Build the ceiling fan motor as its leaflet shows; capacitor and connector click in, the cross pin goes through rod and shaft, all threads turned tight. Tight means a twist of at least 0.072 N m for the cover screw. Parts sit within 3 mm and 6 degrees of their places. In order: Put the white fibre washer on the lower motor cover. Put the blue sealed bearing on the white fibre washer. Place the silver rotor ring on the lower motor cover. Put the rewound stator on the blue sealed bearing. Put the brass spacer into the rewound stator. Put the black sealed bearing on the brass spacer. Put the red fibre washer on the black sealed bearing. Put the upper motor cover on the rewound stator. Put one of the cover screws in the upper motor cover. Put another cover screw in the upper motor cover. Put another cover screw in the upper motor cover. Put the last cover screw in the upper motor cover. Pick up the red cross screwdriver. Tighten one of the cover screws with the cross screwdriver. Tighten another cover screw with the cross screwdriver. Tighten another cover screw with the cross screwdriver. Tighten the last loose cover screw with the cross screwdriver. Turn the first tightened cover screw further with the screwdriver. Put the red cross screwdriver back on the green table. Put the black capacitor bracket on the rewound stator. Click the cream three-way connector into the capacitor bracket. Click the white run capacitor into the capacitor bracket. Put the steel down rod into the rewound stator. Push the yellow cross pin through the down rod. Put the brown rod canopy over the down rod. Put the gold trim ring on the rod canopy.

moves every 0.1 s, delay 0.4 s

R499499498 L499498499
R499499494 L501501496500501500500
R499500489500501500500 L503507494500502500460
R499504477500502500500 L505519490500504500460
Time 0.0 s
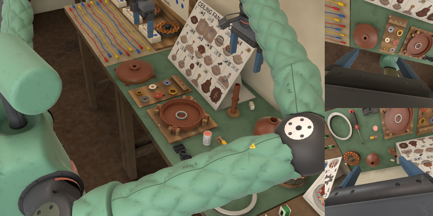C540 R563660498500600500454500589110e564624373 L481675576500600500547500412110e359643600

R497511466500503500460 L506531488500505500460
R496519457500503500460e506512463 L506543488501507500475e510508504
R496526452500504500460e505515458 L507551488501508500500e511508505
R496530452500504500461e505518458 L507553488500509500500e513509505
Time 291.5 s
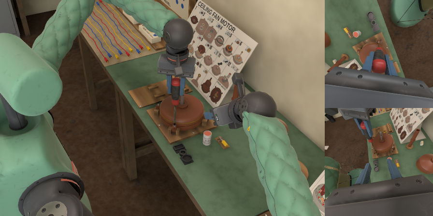C540 R537679459466564569590500544046e557662297 L510688495499600500403499522029e431635592

L499483500500498499500
L501481500497489499500
L503482500493477498500
L505484500489461497500e483498505
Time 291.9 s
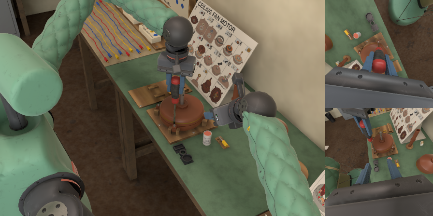C540 R537679459466564569590500544046e557662297 L510685495499600500404499527029e430633592

L506488499485450497500e478498506
L507490498483446500500e478500507
L507492498481446502500e479503507
L508494498479445505500e479505507
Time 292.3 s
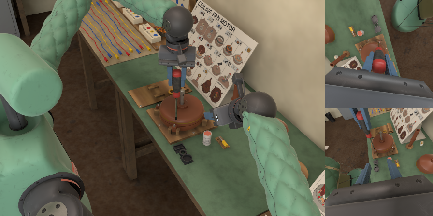C540 R537679459466564569590500544046e557662297 L511678495502600492400502496029e425631592

R499499501 L508496499477446508500e480507507
R496497506 L507498499476448511500e482508507
R492495512 L507500498475449513500e484508506
R486492524 L507502498474452515500e484508506
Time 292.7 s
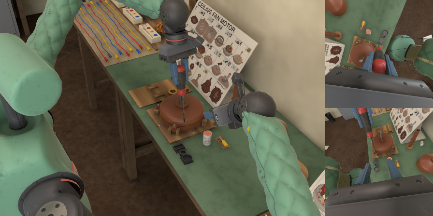C540 R537679459466564569590500544046e557662297 L515675494514595472431489428029e415631595

R481490534 L506502499475458516500e488508505
R477494543 L505501500479466514500e490507505
R476502545 L503501500484476510500e494506503
R478513540 L502501499490484506500
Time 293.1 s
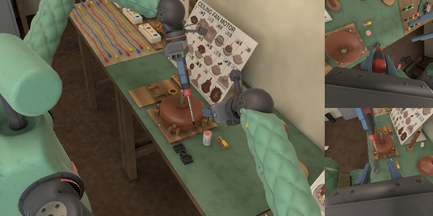C540 R535677464466564569590500544046e560659302 L518676493524585454498453412029e407633598

R483519531 L501499500494491503500
R488519521 L500499499
R491514515
R494509509
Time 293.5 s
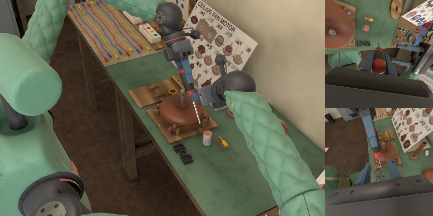C540 R526678482466564568590500545046e566652321 L520677493531577444537436432029e403634599

R496504505
hold
R499499500500500500460
R499498499500500500460
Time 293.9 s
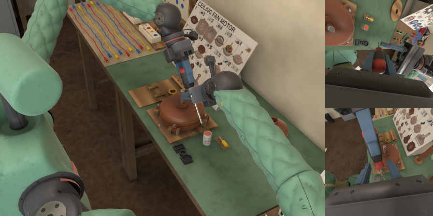C540 R522685489466564569590500544046e569652329 L521677493532576443540435435029e402635599

R499499499500500500460
R500499499500500500460e501501501
hold
L499498499500500500500
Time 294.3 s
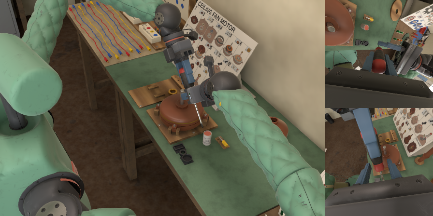C540 R522686490466564569590500544041e569652330 L520677493532576444540435435029e402635599

hold
hold
hold
L499498499500500500521
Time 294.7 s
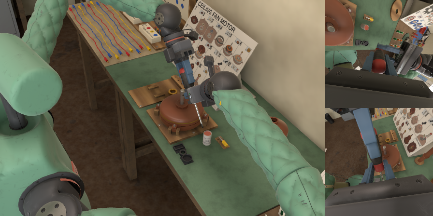C540 R522686490466564568590500545027e569652330 L521677493531576444540435435029e402635599

hold
hold
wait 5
L499498499
L497494502
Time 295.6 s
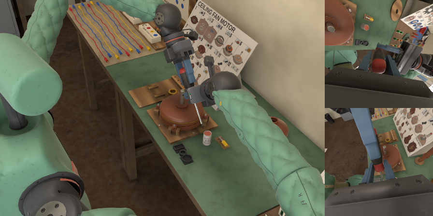C540 R522686490466564568590501544027e569652330 L520677493531576443540435435050e402635599

L495489506
L491479514
L487470521e482502502
L484468527501500501500
R499498498500500499500 L482474530503500502500
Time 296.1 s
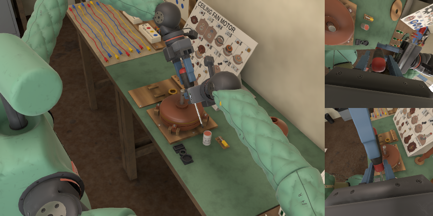C540 R522686490466564568590501544027e569652330 L520675494531576444540435435050e400635599

R502500495500498497500 L479487538506500503500
R505502490499494493500 L476499544508500504500e475510503
R509509483497488486500 L474508548509500506500e474511503
R512516478496483480500 L474512548510500506500e476512503
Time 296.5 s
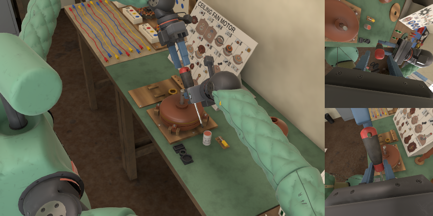C540 R522686490466564568590500544027e569651330 L514664505531578445541437434050e390636601

R515525474494477476500 L474515550511500506500e477514503
R516530473493473475500 L474517550511500506500e478516503
R515533473492471476500 L474517549511500506500e480515502
R515535474491470476500 L474517549511500506500e481514501
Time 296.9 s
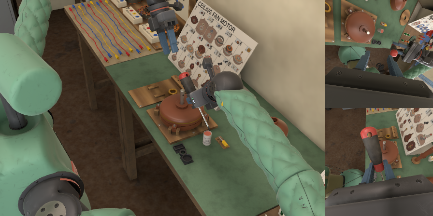C540 R525690484468573561581487558027e569653328 L504666524525585454545448427050e378641602

R514536474490469478500 L474518548511500507500e483514501
R515536474490467480500 L474519549511500507500e483515501
R515535475489467483500 L475519548510500506500
R514534476488467485500e505503515 L475518548510500506500
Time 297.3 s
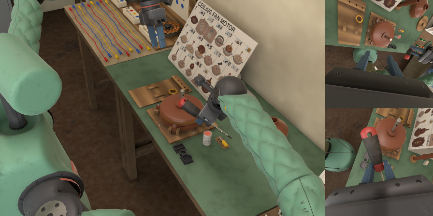C540 R532703474476588541544472585027e569655328 L494673545518593467548462421050e367648603

R513531476488468487500e504502516 L474519549511499506500
R513526478488471489500e504502513 L474518548511499506500
R511520482490477493500e504504510 L476516544510500505500
R507513487493484496500 L479513539509500505500
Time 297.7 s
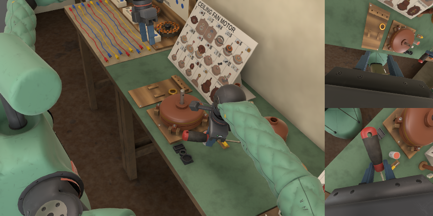C540 R538718464485597517494482598027e571656331 L484682566510597480551478417050e358656603

R504507491496490497500 L483510531508500504500
R502504494498495498500 L487507523506500503500
R501501497499498499500 L492503513504500502500
L496501507
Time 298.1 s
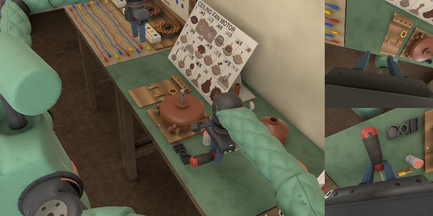C540 R542727457493600500460497592027e572657334 L474689585504600493552492415050e350663603

hold
hold
hold
hold
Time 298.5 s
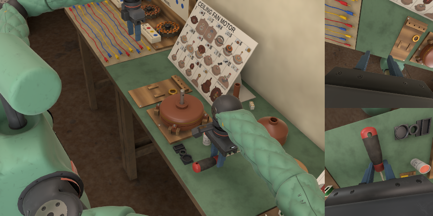C540 R543729456495600497456500590027e572657335 L471691592500600499552499415050e348666602

hold
R500498498 L500498498
L500497497
hold
R500499498
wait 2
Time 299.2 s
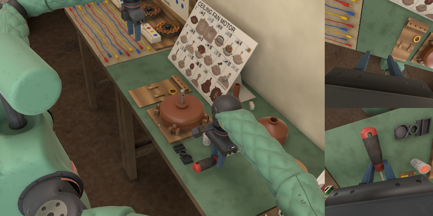C540 R543729456495600497456500590027e572657334 L471692592500600499553499415050e348666602

R500505499500501500500
R500512499500502500500
R500516499
R499515499501502499500
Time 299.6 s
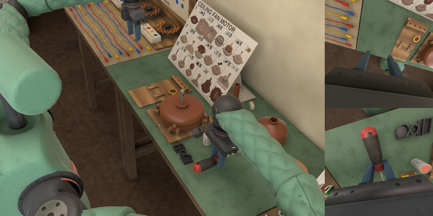C540 R543729455495600497456500590027e572657334 L471691592500600499552499415050e348666602

R499511499
R499507499e501503506
hold
R500500499
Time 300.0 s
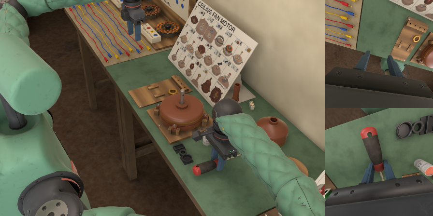C540 R543734455495600497458500591027e572661335 L471691592500600499553499415050e348666602

L500498498
hold
R500499499500500500515
hold
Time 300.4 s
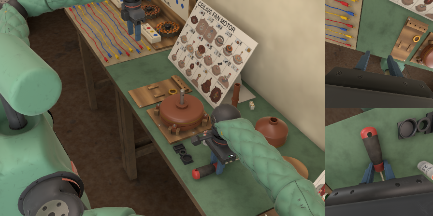C540 R543737455496600498459500591027e572661335 L471691592500600499552499415050e348666602

hold
R499498499
R499497499
R499493499
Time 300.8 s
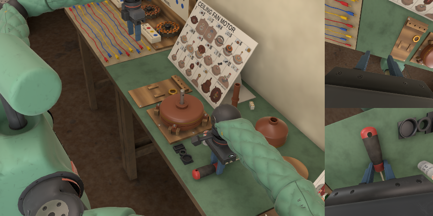C540 R543737455495600498459500591027e573661335 L471691592500600499552499415050e348666602

R499488499
R497482500500505500500
R494479502500511500496
R488481507499522499500e500485515
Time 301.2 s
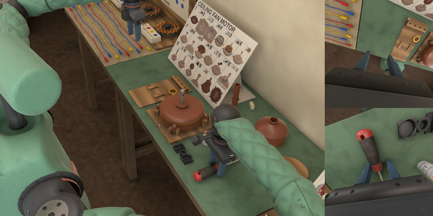C540 R543737455495600498459500591042e572660335 L471691592500600499553499415050e348666602

R481486511499532498500e501483522
R477490513499537498500e502486524
R476492514500538498500e501486526
R476494513500538499500e501488525
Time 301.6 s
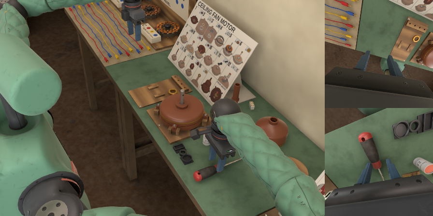C540 R542730456496600498469500595038e572656337 L471691592500600499553499415050e348666602

R475495514500539499500e500486529
R475498514500538499500e500488530
R475500514500539498500e500489531
R477501512500537499500e499490528
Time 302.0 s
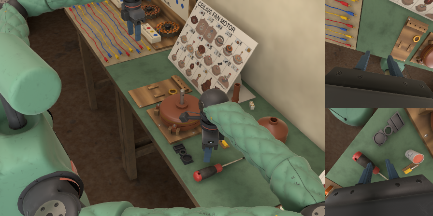C540 R532726462498600499520502598038e572649346 L471691592500600499553499415050e348665602

R480502511501532499500e499491525
R484503508501526499500e499494522
R489504505501519499500e500498517
R494502502500511500500e500501511
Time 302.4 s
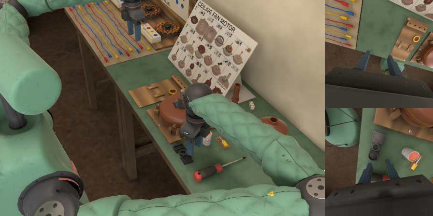C540 R522726469499600499568501573038e572643357 L471691592500600499552499415050e348665602

R497501501500506500500e501502507
R498500500
hold
hold
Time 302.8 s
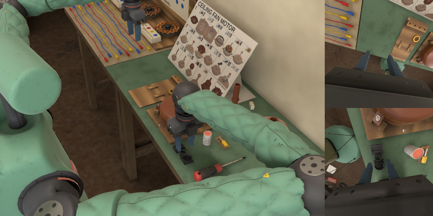C540 R517728472500600500589500547038e571641363 L471691592500600499552499415050e348665602

hold
hold
R500504499
R500510500500501500500
